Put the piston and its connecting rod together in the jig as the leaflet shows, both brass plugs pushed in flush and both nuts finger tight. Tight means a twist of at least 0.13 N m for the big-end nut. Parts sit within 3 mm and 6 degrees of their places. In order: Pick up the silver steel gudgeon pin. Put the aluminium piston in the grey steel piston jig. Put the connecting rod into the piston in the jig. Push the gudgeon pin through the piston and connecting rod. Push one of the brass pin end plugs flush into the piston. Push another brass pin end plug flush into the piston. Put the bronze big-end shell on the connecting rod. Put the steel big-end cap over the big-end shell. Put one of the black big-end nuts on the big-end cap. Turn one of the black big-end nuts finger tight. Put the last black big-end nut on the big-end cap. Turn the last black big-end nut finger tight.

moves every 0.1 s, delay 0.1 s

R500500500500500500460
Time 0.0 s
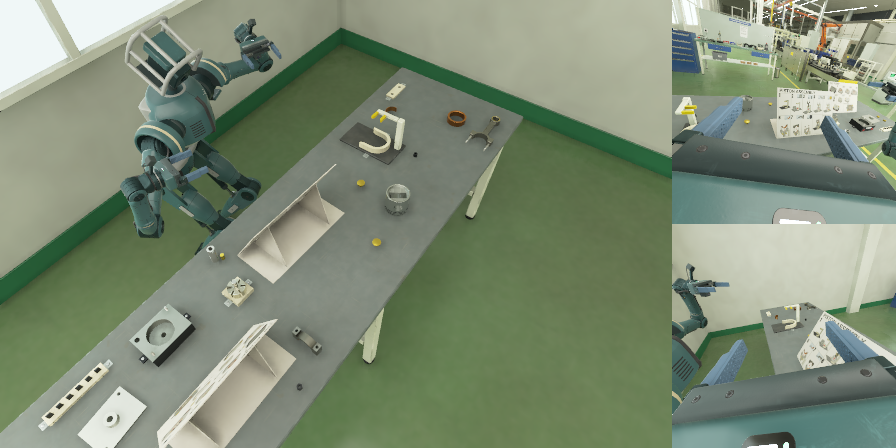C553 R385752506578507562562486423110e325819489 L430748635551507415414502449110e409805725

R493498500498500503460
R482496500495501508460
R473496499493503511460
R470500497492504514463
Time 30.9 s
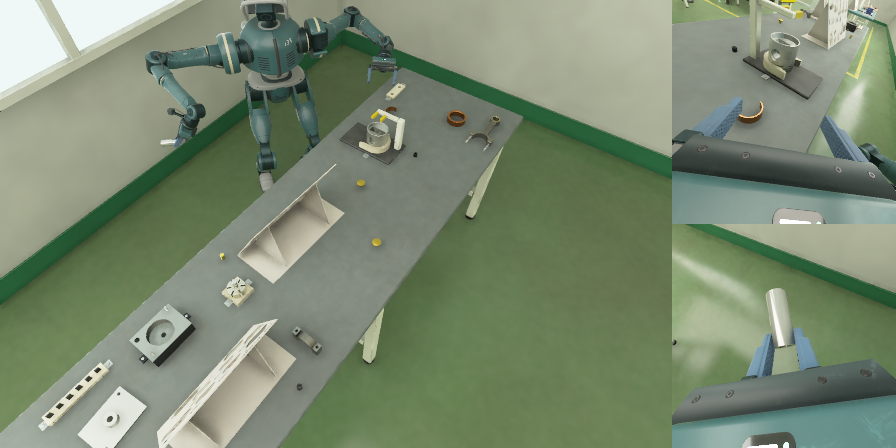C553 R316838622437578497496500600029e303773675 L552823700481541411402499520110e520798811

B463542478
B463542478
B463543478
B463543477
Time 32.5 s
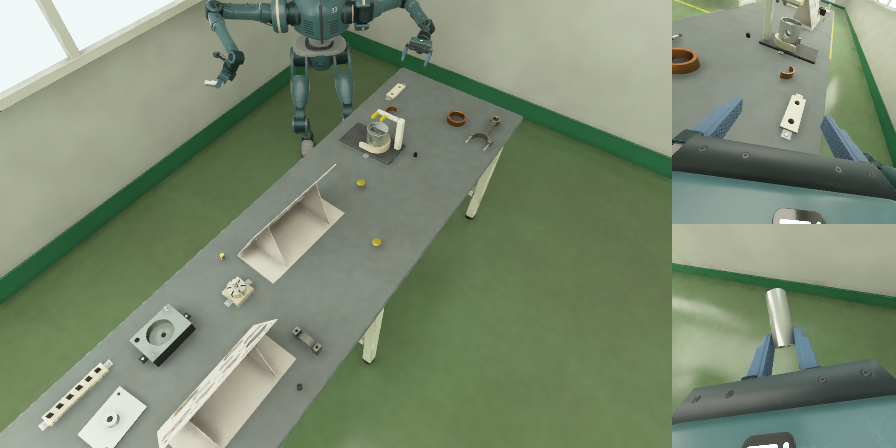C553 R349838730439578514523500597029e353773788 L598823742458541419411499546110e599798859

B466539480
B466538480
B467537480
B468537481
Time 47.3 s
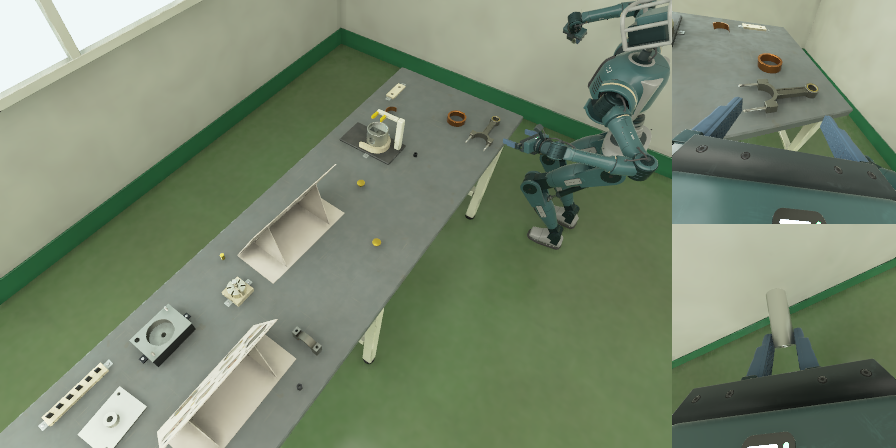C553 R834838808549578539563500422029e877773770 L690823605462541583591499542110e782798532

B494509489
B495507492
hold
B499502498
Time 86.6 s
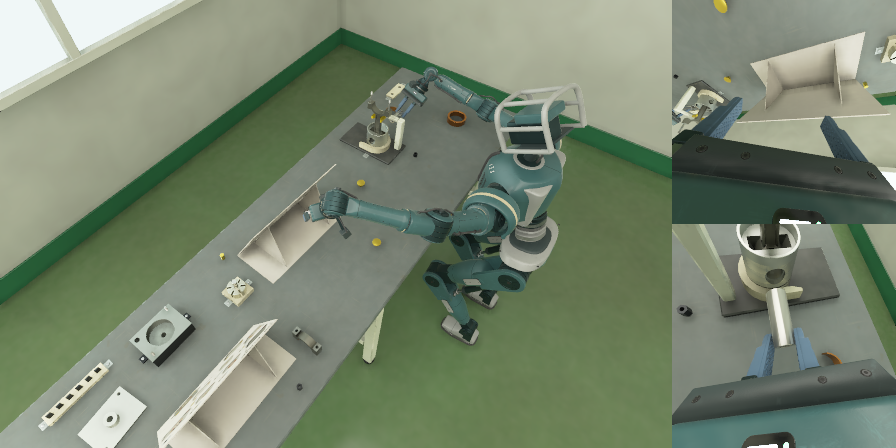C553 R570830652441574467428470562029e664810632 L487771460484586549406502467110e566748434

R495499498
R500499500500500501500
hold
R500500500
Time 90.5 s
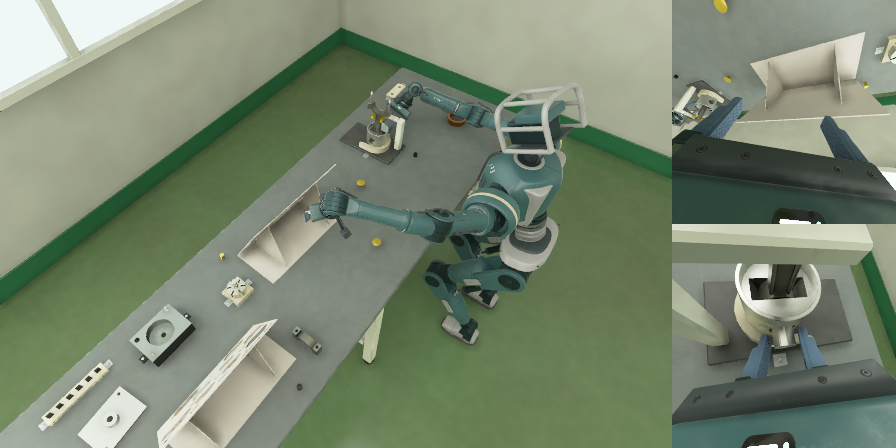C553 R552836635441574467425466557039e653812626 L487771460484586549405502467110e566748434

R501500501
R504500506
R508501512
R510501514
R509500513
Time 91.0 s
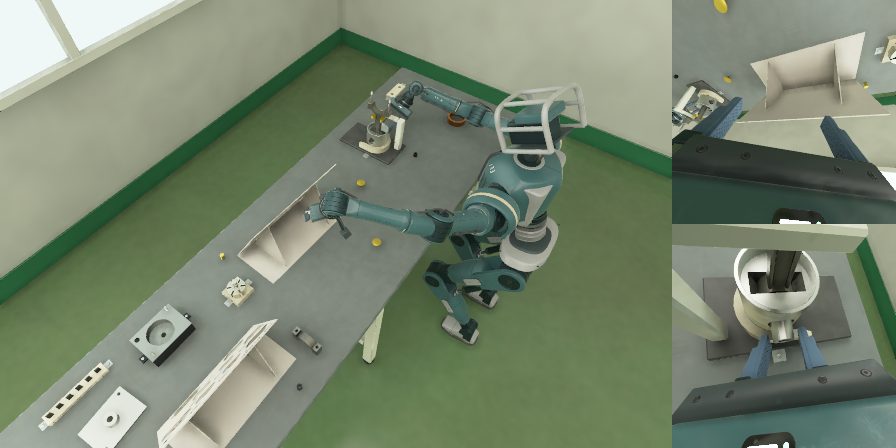C553 R554836637441574467425466557039e654812627 L487771460484586549405502467110e566748434

R505500508
hold
hold
R500500500501500500462
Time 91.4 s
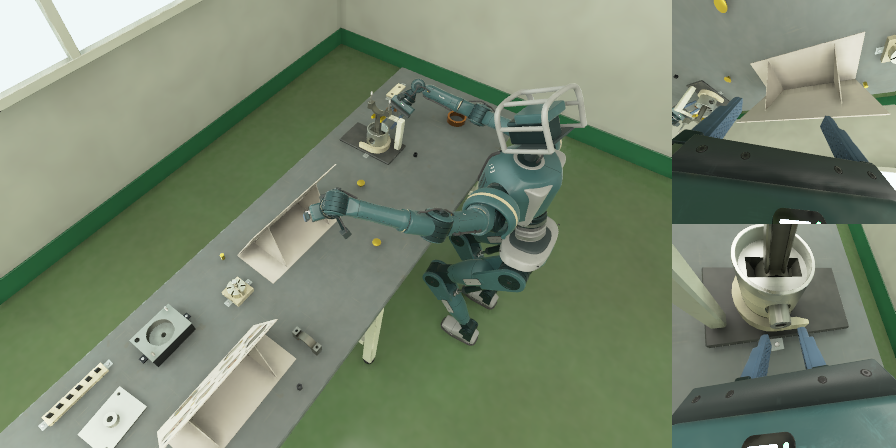C553 R556837641441574467425466557039e655812628 L487771460484586549405502467110e566748434

hold
R500500500
hold
hold
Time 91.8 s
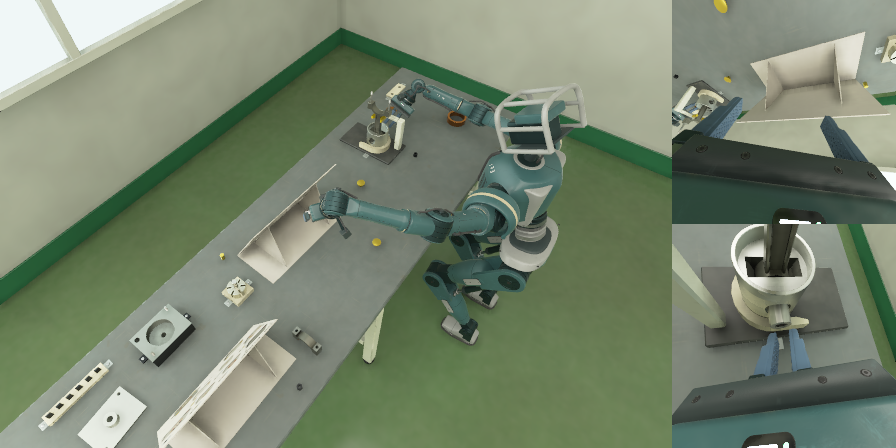C553 R556837641441574468425466557012e655812628 L487771460484586549405502467110e566748434

hold
R499500499
R495500493
R491500487
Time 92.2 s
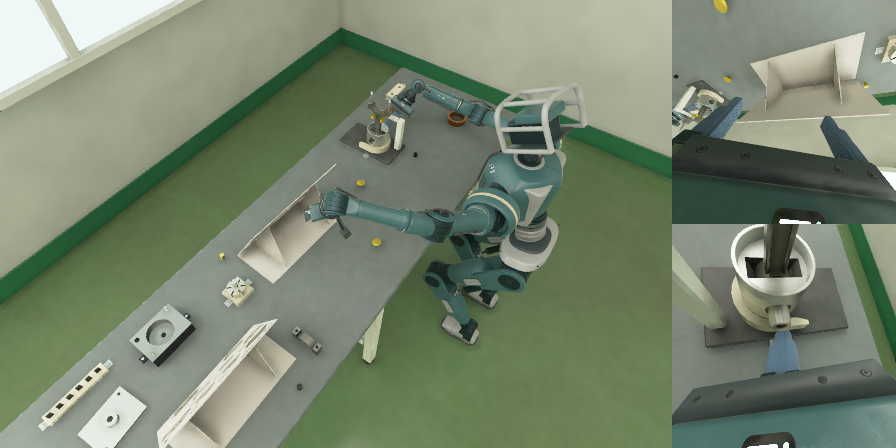C553 R556837640441574468425466557000e655812627 L487771460484586549405502467110e566748434

R489500485
R490501486
R491500488
R493500491
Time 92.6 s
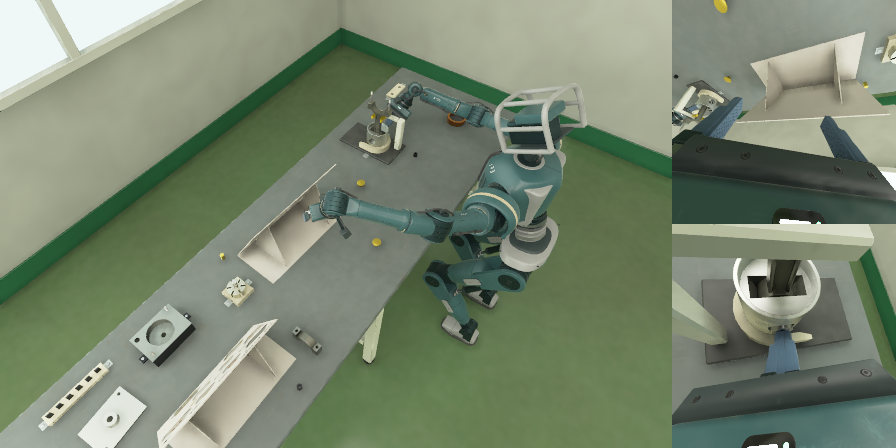C553 R551837634441574468425466557000e652812626 L487771460484586549405502467110e566748434

R496500495
hold
hold
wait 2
R507500510
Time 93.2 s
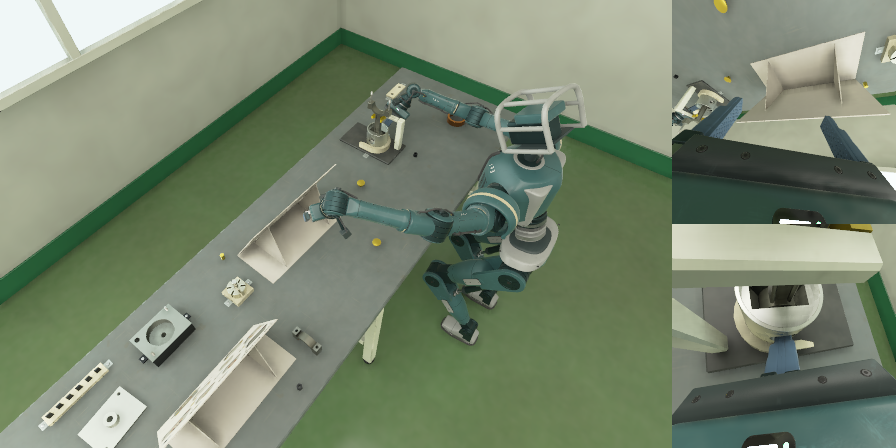C553 R550837633441574468425466557000e651812625 L487771460484586549405502467110e566748434

R515497519499500500540
R523486525499501499540
R526474521500501499540e516493511
R528465503500503497540
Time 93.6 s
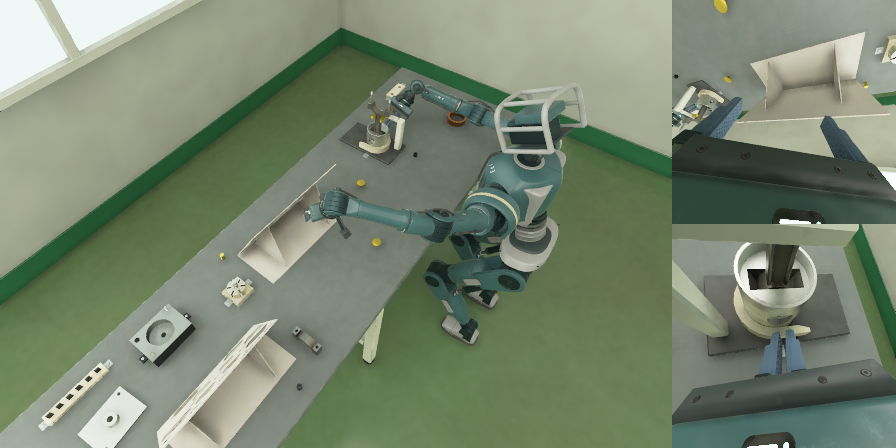C553 R557833640442575468426467558017e657810629 L487771460485586549405502467110e566748434

R528464484499505495535
R528463473499507493500
R528465469499507493500
R527467466499508493500
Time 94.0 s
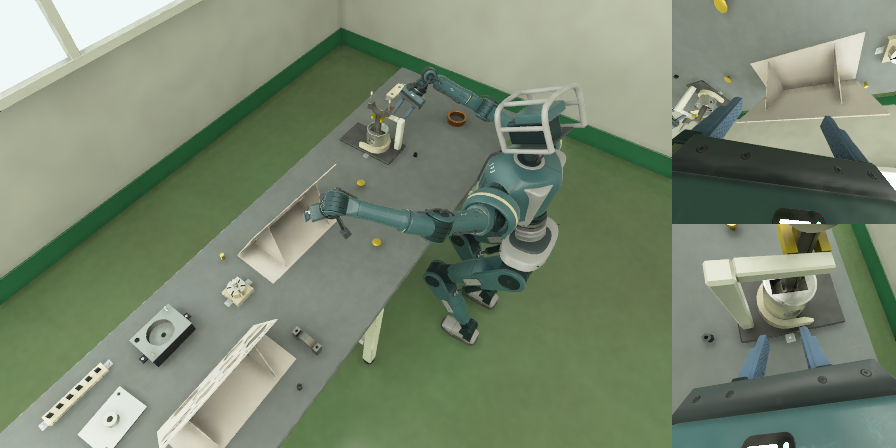C553 R569817634445578472428473564053e665808633 L487771460485586549405502467110e566748434

R526470463499509493500
R524474459499511494500
R521479455498512494500
R514487452498514495500
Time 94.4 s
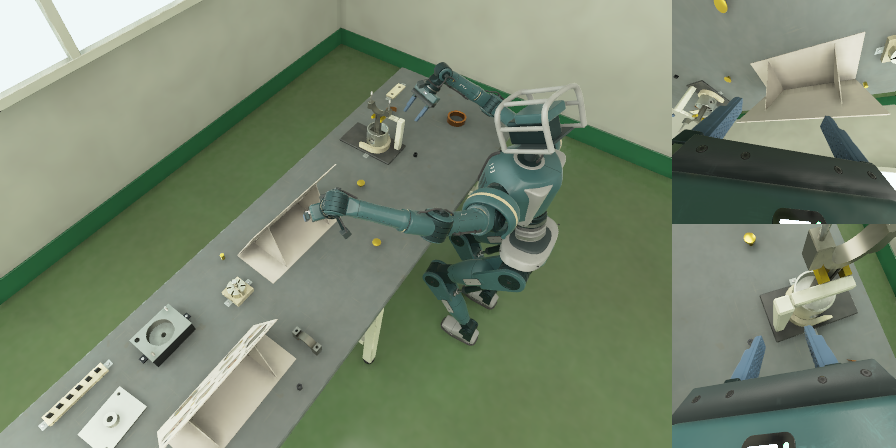C553 R579805617448583479437479574056e668804635 L487771460485586549405502467110e566748434

R506493449498515496500
R496500447498516498500e472500489
R485503449497516500500
R475509454496515501500
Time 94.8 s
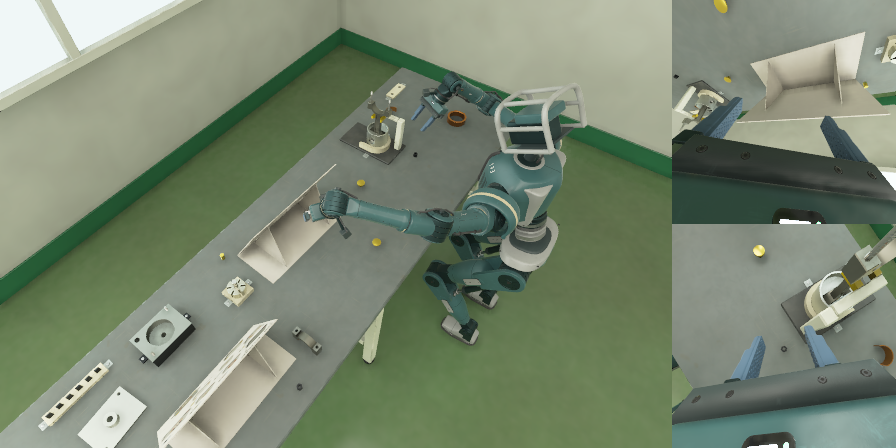C553 R581803599448585487452484586056e662803633 L487771460484586549406502467110e566748434

R469513459495514502500
R464519464495512504500
R462523468495511505500
R461528473495509505500
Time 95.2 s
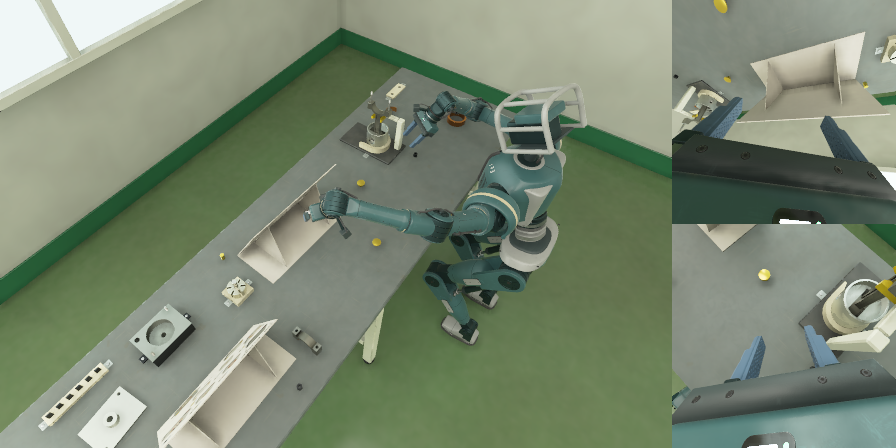C553 R568808581444582493471488595056e647805625 L487771460484586549406502467110e566748434

R461531476495508505500
R461534479495507505500
R462536482495506504500
R463537485495506504500
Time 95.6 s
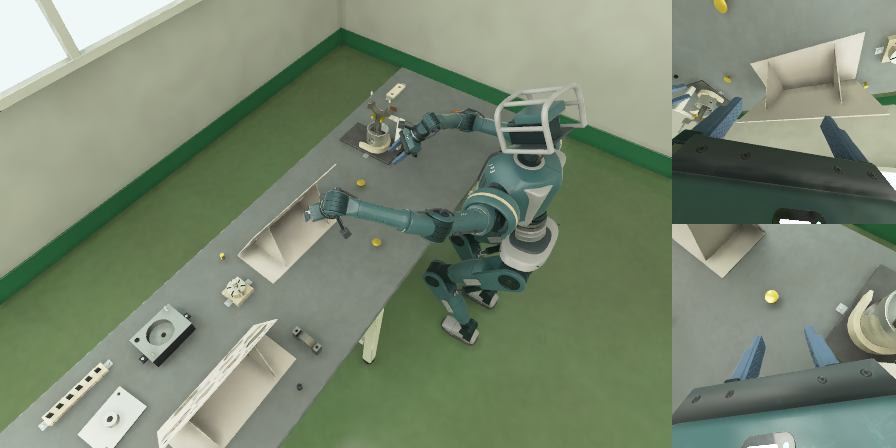C553 R550823570437577495485494599056e637813613 L487771460484586549406502467110e566748434

R465536487495505504500
R472532489496504504500
R481524493497502503500
R490513497
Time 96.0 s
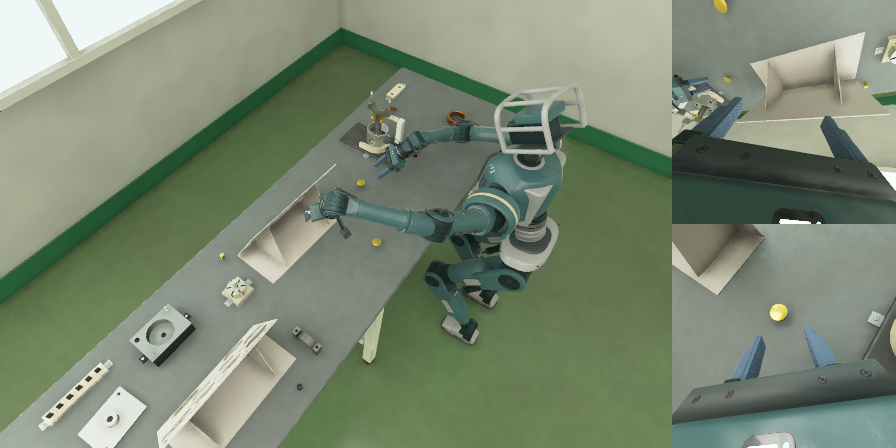C553 R536837564433574495492499600056e633819605 L487771460484586549406502467110e566748434

hold
hold
hold
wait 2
R499500501
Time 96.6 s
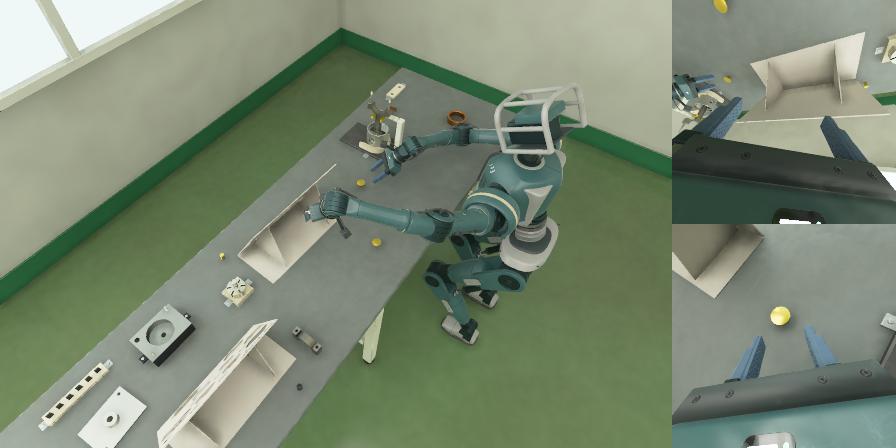C553 R535839564432573494491500600056e633820605 L487771460484586549405502467110e566748434

R499500501500501500500
hold
hold
R491504497
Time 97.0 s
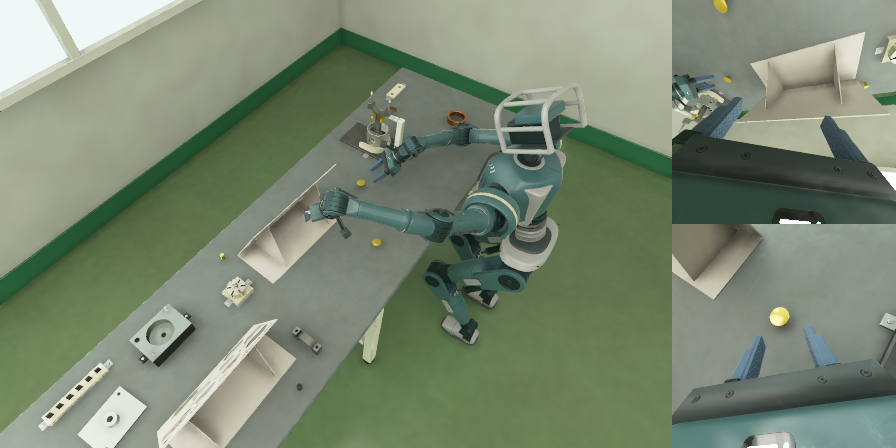C553 R535839564432573495492500600056e633820605 L487771460484586549405502467110e566748434

R481508495
R475510494
R475511495
R479512496
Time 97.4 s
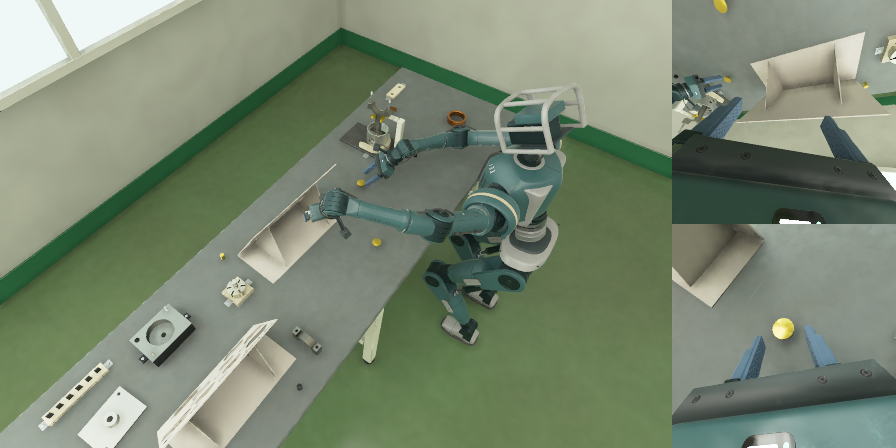C553 R526842563432573495492500600056e629819600 L487771460484586549406502467110e566748434

R485511498
R492507499
hold
R500500500
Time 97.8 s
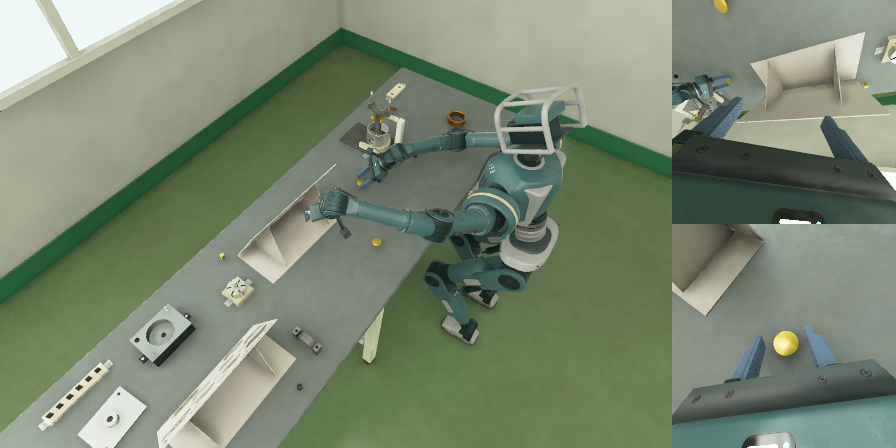C553 R521846562432573495492500600056e626818595 L487771460484586549405502467110e566748434

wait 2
R500502501
R501503501
R501503500
hold
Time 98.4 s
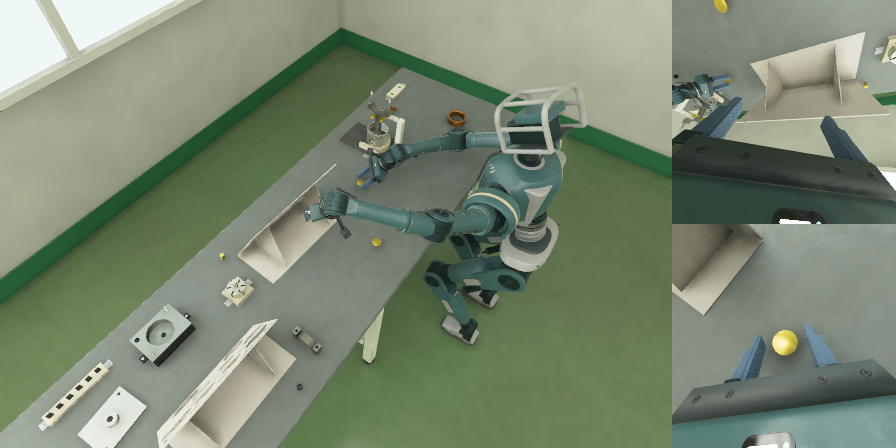C553 R521846562432573495492500600056e626818595 L487771460484586549405502467110e566748434

hold
R500500501500500500469
hold
R500500500
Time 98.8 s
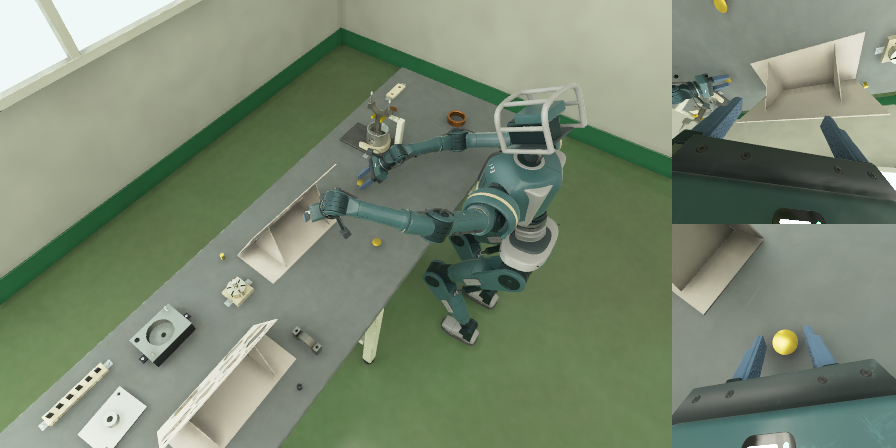C553 R521847562432573495492500600044e626818595 L487771460484586549405502467110e566748434

hold
hold
hold
R500498500
R500489500
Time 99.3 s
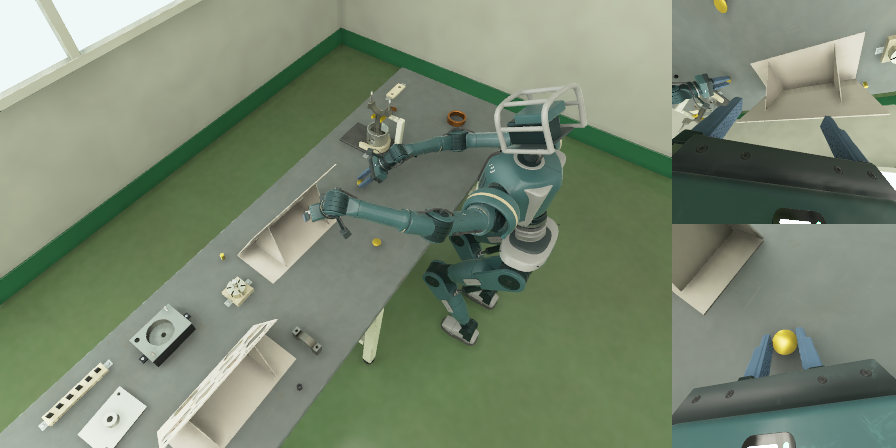C553 R521847562432573495492500600033e626818595 L487771460484586549405502467110e566748434

R500478500
R500473500
R500474500
R500484500
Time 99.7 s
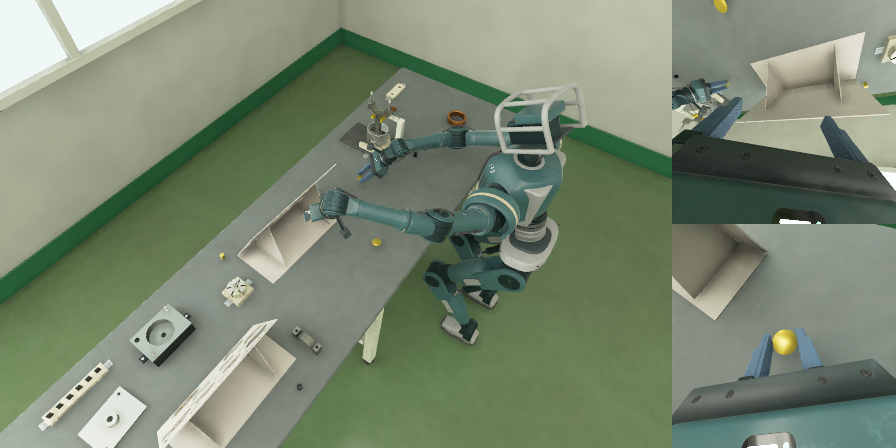C553 R521837562432573495492500600033e625814596 L487771460484586549405502467110e566748434

hold
hold
L499502504498505504460
L497505507495511508460
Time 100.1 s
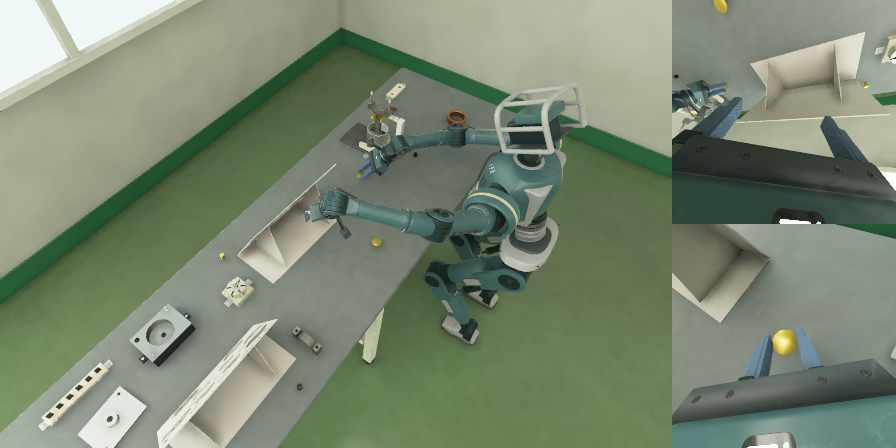C553 R521835562432573495492500600033e624813596 L486771461484586549405500470107e566748434

L497507508493514510460
L497507508493515511460
L498508507494515511467
L498509506494515510500
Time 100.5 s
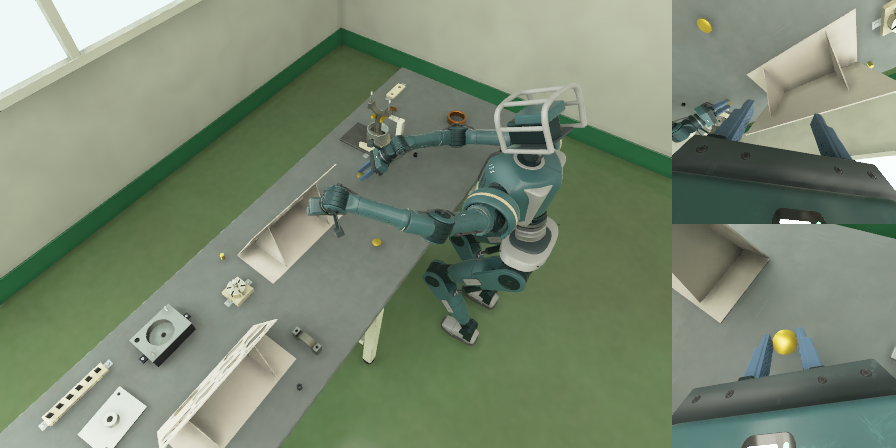C553 R521835562432573495492500600033e624813596 L485774464481587545402483492071e567748432

L498510506493515510500
L499510505493515510500
L500511504493515509500
L500511504494515509500
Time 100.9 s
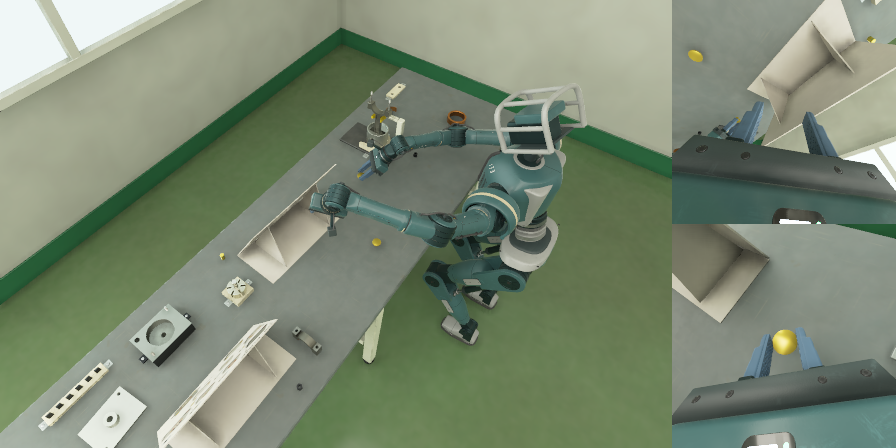C553 R521835562432573495492500600033e624813596 L485778466478589541406469516056e568749430

L501512504494516509500
L501513503494516509500
L502514502494516508500
L503514501494516508500
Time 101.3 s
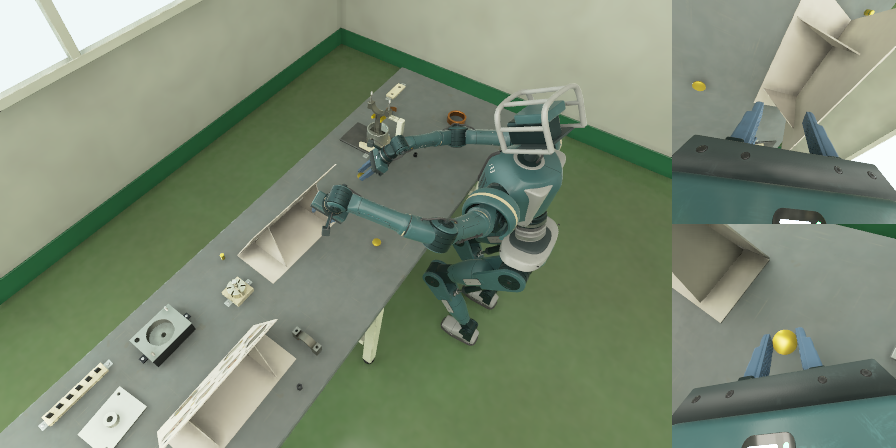C553 R521835562432573495492500600033e624813596 L485784468476589539418460541056e569751427

L504514501494516508500
L504515501494516508500
L505516501494516508500
L505517501494516508500e502516488
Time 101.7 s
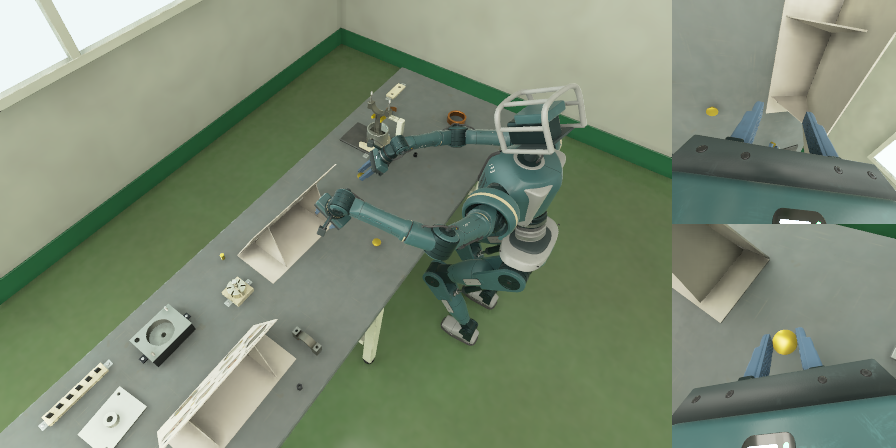C553 R521835562432573495492500600033e624813596 L487789468475589538433456560056e570754424

L506517500495517508500e501517488
L507518500495517507500
L508518500495517507500
L509518500495517507500
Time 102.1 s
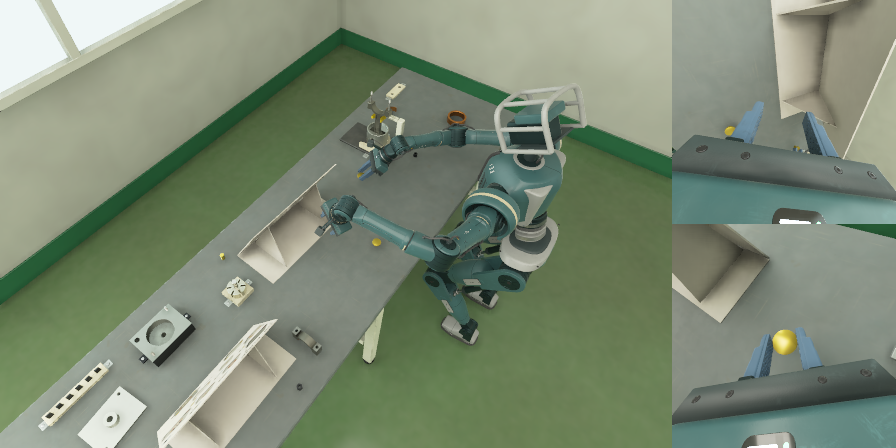C553 R521835562432573495492500600033e624813596 L490798469474589538459455579056e571762417

L510518499496517507500
L510519499496517507500
L511520499496517507500
L512520499496517507500
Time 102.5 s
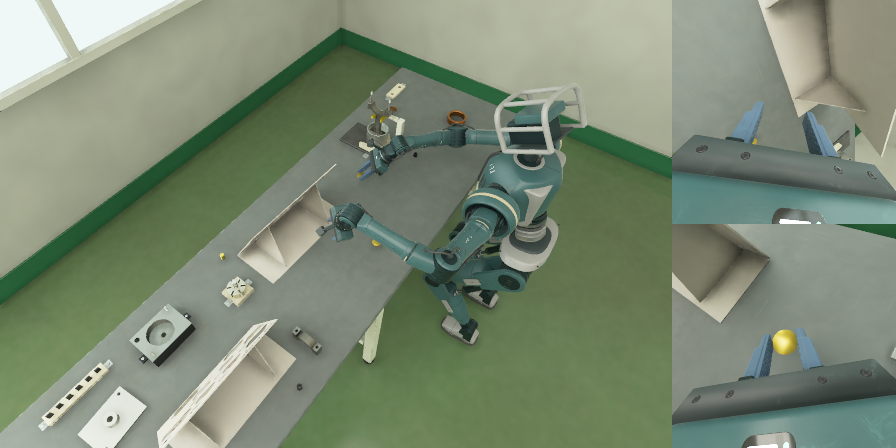C553 R521835562432573495492500600033e624813596 L495806469475589539485457589056e573772412

L513519500497517507500
L514520500497517508500
L514520501497517508500e500559501
L515520502497517507500
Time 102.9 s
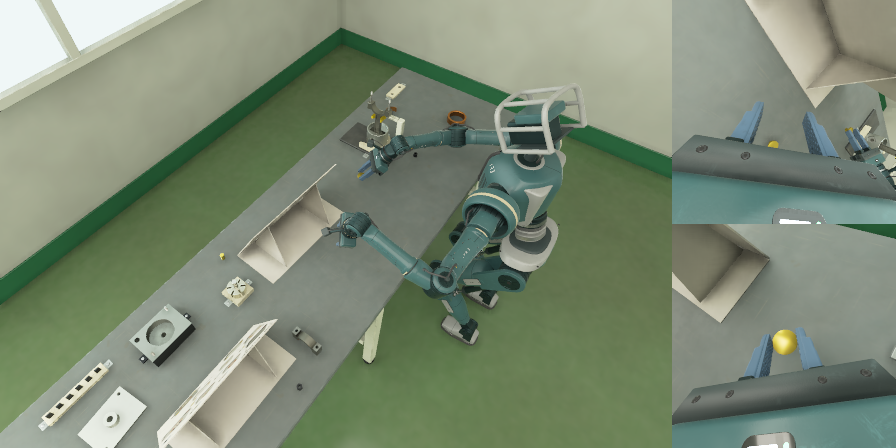C553 R521835562432573495492500600033e624813596 L500814469475587543514460590056e573795410

L516519501497517507500
L517519501498518508500
L517519501498518508500
L518518503498517508500
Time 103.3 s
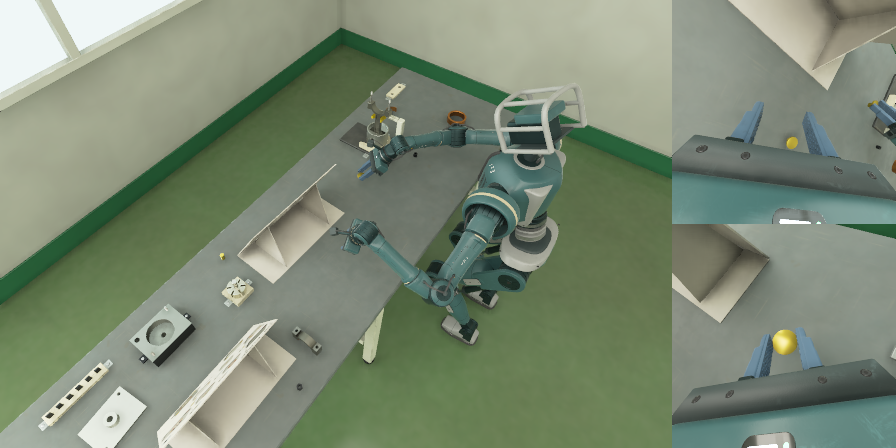C553 R521835562432573495492500600033e625813596 L507822470476585546541466584056e577812412

L519518504499517508500
L520518503499517508500
L520517503499517509500
L521515504500517509500
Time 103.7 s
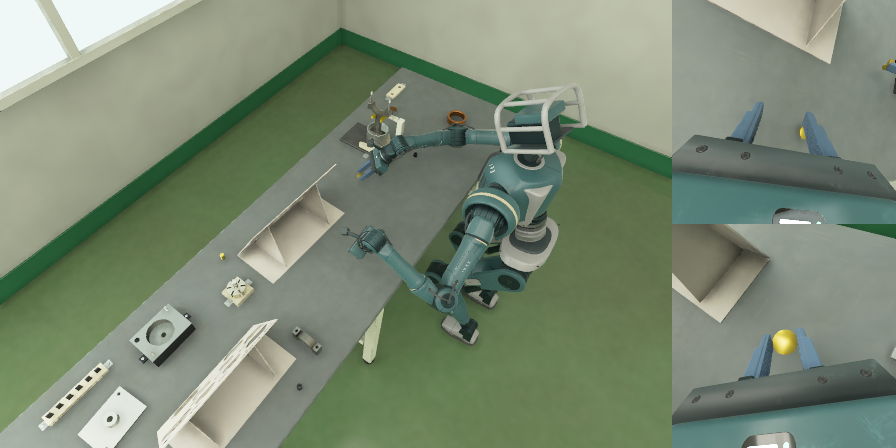C553 R521835562432573495492500600033e625813596 L516829471478583551565473571056e583823413

L521514505500517509500
L522514505500517509500
L523513505501516510500
L524512504501516510500
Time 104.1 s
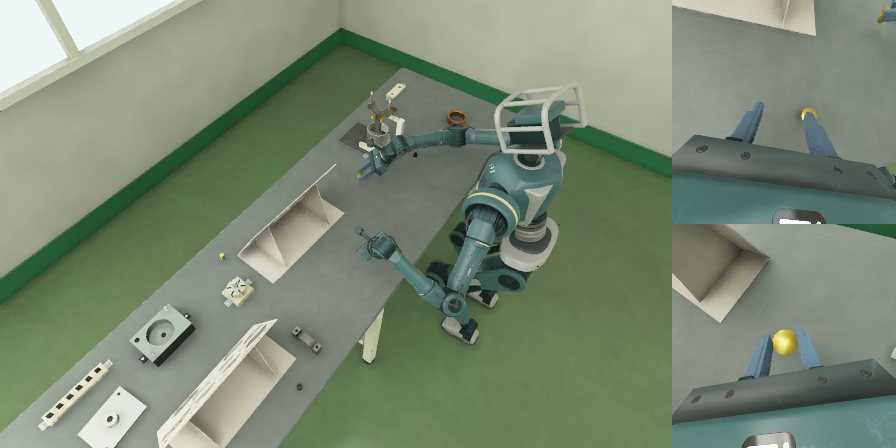C553 R521835562432573495492500600033e625813596 L525835473479579557583483553056e592833414

L524511504501516510500
L524510505501516510500
L523508505502515510500
L521506504502513509500
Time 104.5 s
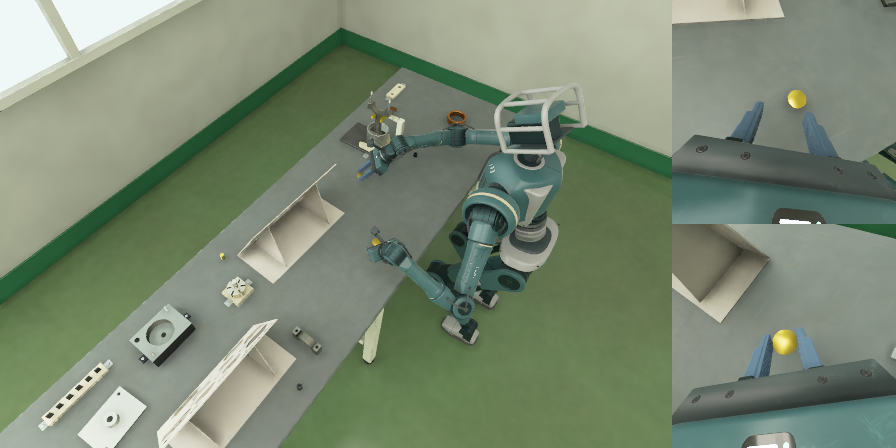C553 R521835562432573495492500600033e625813596 L535839475482575564595496532056e602840416

L513504502501508505500
hold
hold
hold
hold
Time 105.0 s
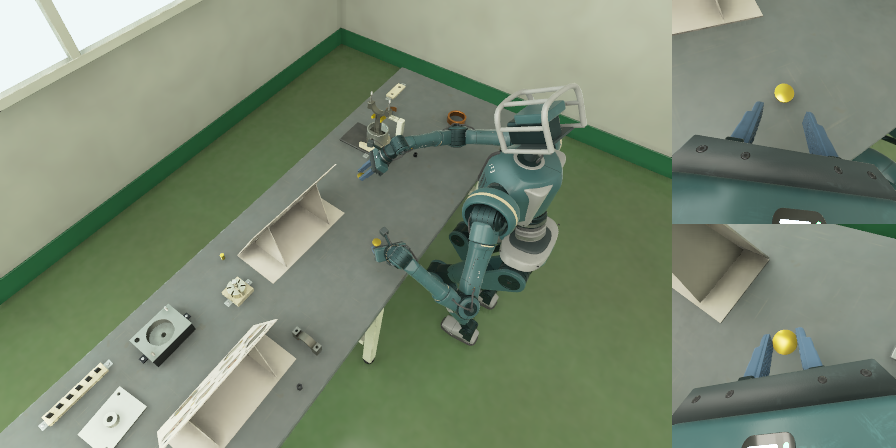C553 R521835562432573495492500600033e625813596 L539840475483573566597500525056e605842417

L500500501
hold
L500500501
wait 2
L497503508
L494507517
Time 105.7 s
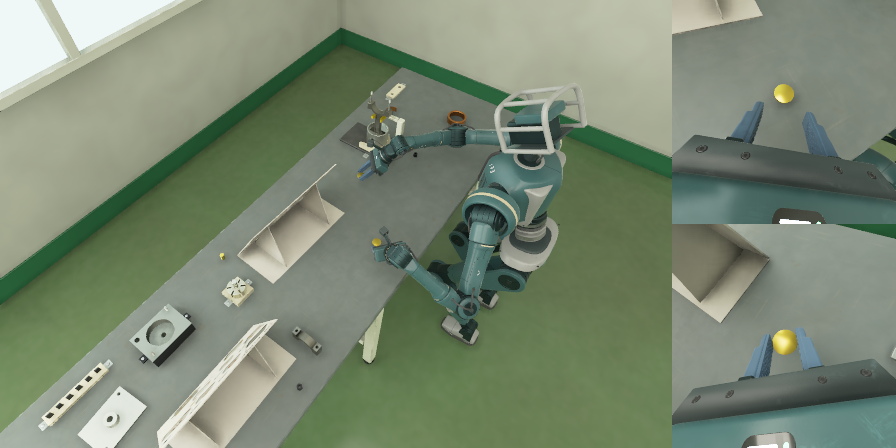C553 R521835562432573495492500600033e624813596 L538840477483573566597500525056e605842417

L492509522
L493510521
L495511518
L496510514
